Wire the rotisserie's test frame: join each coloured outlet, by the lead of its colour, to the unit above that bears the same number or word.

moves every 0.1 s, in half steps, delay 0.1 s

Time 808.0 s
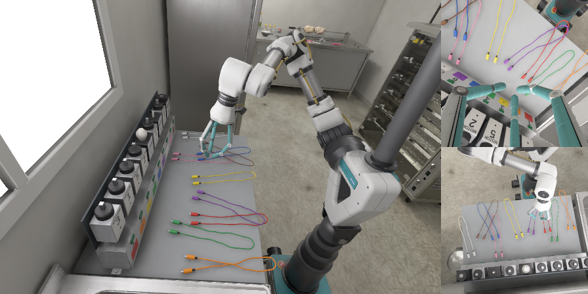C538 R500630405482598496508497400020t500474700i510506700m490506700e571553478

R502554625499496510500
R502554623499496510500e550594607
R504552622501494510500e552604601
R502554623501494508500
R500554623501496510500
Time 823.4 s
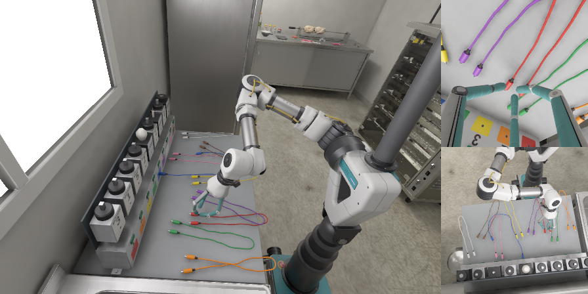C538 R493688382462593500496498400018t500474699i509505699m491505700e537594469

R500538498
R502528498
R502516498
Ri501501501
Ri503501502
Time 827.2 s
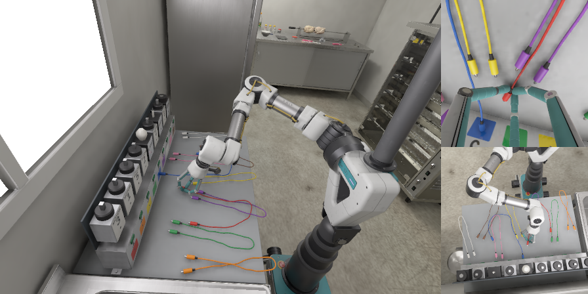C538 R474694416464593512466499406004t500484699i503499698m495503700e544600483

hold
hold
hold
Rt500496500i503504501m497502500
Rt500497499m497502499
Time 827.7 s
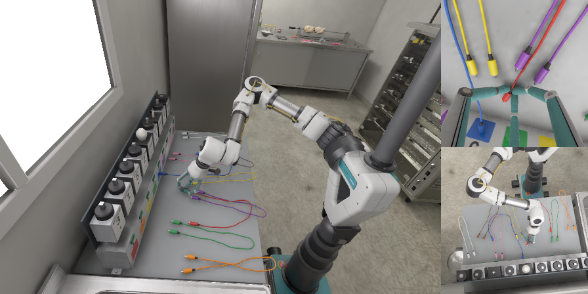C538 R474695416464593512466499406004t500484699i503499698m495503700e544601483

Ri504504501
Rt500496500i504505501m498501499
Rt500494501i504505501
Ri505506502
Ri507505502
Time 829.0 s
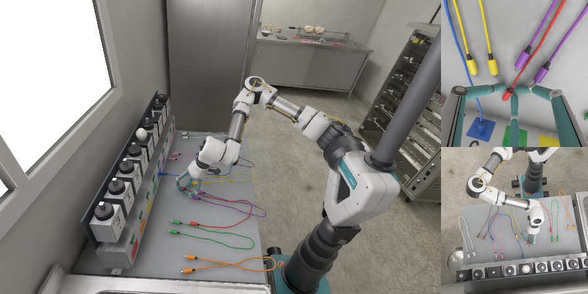C538 R474694416464593512466499406018t500474699i508504698m491505699e544600483

R519436486500496500500i503501502
R537420472500490500500i498502500
R561432453500486500500t500500501i496501500e512464501
R580460439500482500500e505474493
R578490439500484500500i498500500e497488488
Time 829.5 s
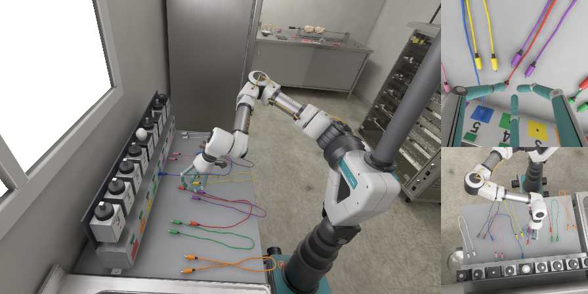C538 R481682410463593509471498404020t500474699i511505700m491505699e546595484

R561508451500488500500e495500491
R535508472500492500500t500499500
hold
hold
hold
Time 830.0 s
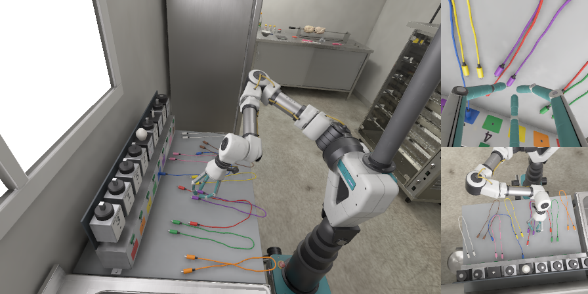C538 R491683403462592507479498402020t500473700i510505700m491505699e545593482

hold
hold
hold
R502500498
hold
hold
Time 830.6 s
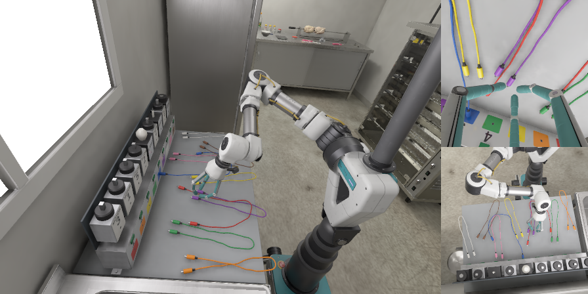C538 R491683403463593506479498402020t500473700i510505700m491505699e545593482

hold
R504522498
R504544496500502498500
R504556496
R502550498
R504540498
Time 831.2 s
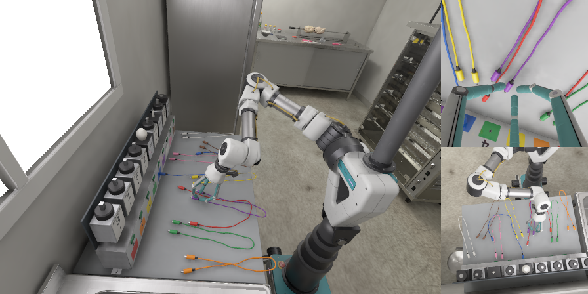C538 R491689402464593507478498402020t500473700i510505700m491505699e543597482

R504528498
hold
R502506498
Ri505502502
Rt500501500i506503502
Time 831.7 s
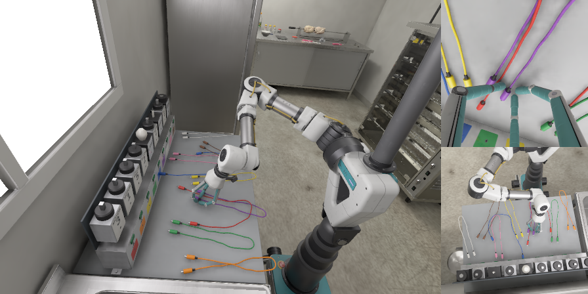C538 R491695402463593507478498402018t500473699i507504698m491505699e542600481

Ri507503502
Rt500503500i500500501m502499500
R502504500t500505500i499499501m504498500
hold
R500504500t500505500i499499501m504498500
Rt500505500i498498501m504498500
Rt500505500m504498500
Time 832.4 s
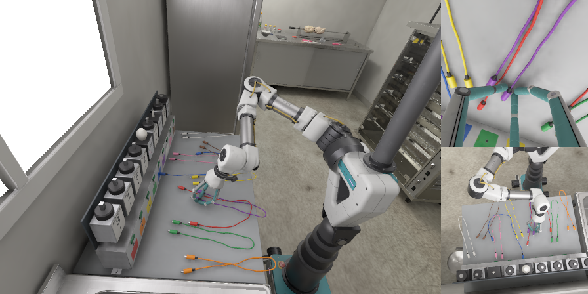C538 R491695403463593507478499402010t500479699i505503699m494503700e542600481

R502504500t500505500i498498501
Rt500505500
Rt500502499i497498499m506497497
Rt500505498i492495496m512494495
R502502498t500509496i487493493m517491492
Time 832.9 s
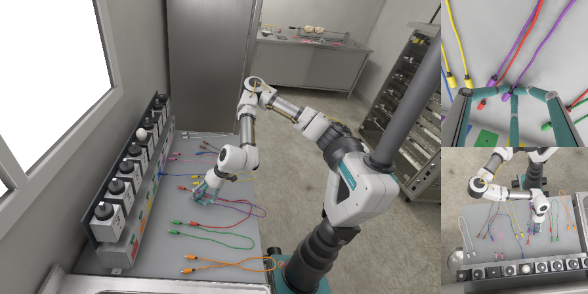C538 R491695403463593507478498402006t500482699i503502699m494503700e542600481

R506490497t500510497i488494494
R508470499e508478503
R510440501t500507498i490496496m514492494
R507412507500498502500t500505499i492497497m511493495
R500392516500496502500
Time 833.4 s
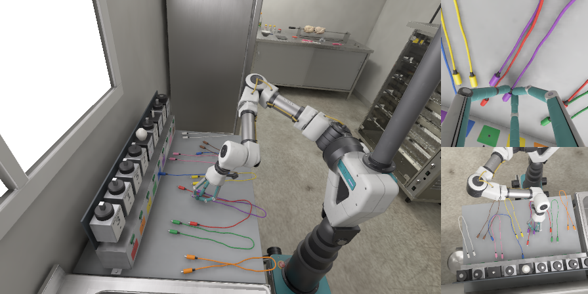C538 R492689403463593507478498402003t500484698i503500698m495503700e543597482

R489384527502494500500
R482390538500494500500e548454535
R478404553500494500500m512493495
R477432577500494500500
R475458599502492500500
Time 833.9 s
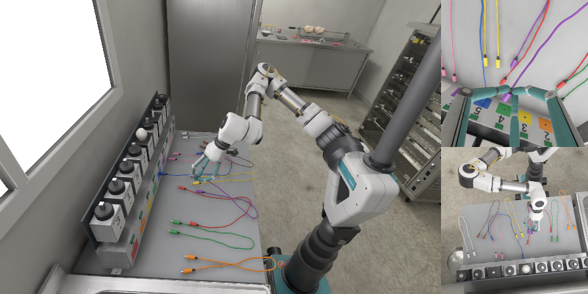C538 R488666411463593505482498402004t500484699i503499698m495503700e553587489

R473480614502492502500
R472488622502494502500e571532573
R474490624502494502500e567532563
R474490624502494502500e569534561
R474490624500494502500e564532551
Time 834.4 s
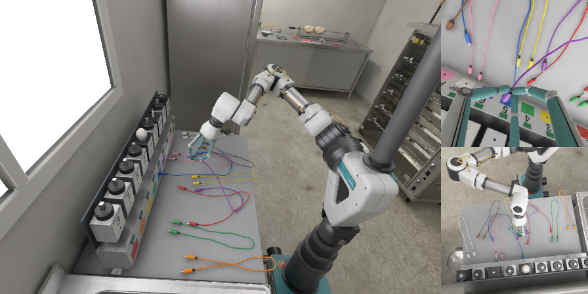C538 R482662437462592503488498401004t500484699i503499698m495503700e567591504

R474492624500494502500
R472492624502492502500
R472492624502492502500
R472490624502494502500
R474490624502494502500e536516520
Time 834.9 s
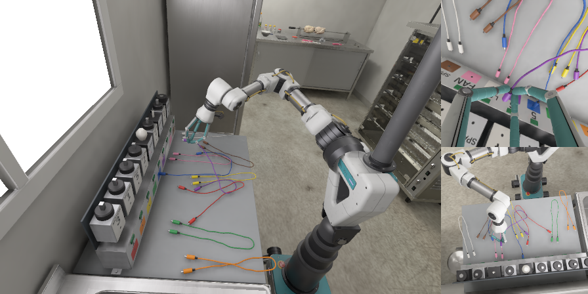C538 R475661465461592501494498400004t500484699i503499698m495503700e579598513

R471486620502494502500
R467480614500492502500
R457474599
R449470580502496502500
R451474548
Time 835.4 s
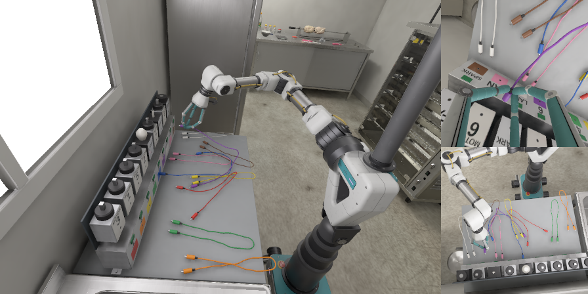C538 R467658490460592499499498400004t500484699i503499698m495503700e584601516

R460482523502498500500
R479488506
R492494501
hold
R502498498500500502500
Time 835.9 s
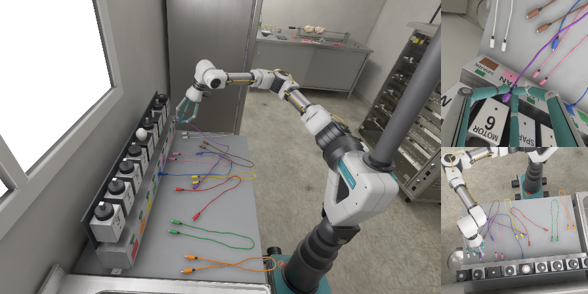C538 R460655495461592499500499400004t500484699i503499698m495503700e579599513

hold
hold
hold
R481494496500506496500
R461494496499512494500e446476466
